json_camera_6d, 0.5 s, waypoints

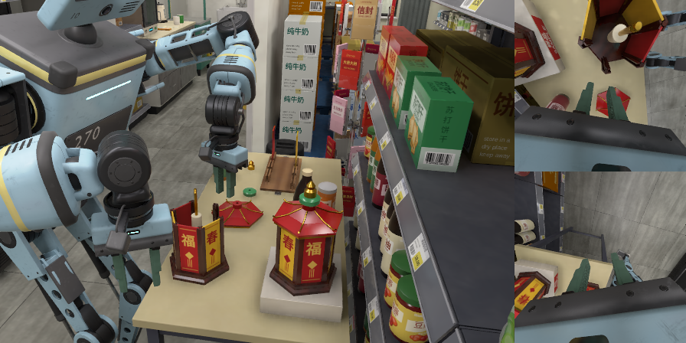R -187 172 682, -2 89 45, -95 12 -28, 39. L -80 47 1072, -1 90 44, -78 -29 55, 25. Base. Camera 701, 2 -90 -44
{"right": {"position": [-0.187, 0.172, 0.682], "rotation": [0.306, 0.430, -0.850, -0.952, 0.121, -0.282], "gripper": 0.039}, "left": {"position": [-0.080, 0.047, 1.072], "rotation": [-0.623, 0.339, -0.705, -0.782, -0.286, 0.554], "gripper": 0.025}, "base": [0.000, 0.000, 0.000]}

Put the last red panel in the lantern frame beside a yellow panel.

{"right": {"position": [-0.187, 0.172, 0.681], "rotation": [0.306, 0.429, -0.850, -0.952, 0.121, -0.281], "gripper": 0.039}, "left": {"position": [-0.029, -0.045, 1.243], "rotation": [-0.470, 0.381, -0.796, -0.883, -0.218, 0.417], "gripper": 0.025}, "base": [0.000, 0.000, 0.000]}
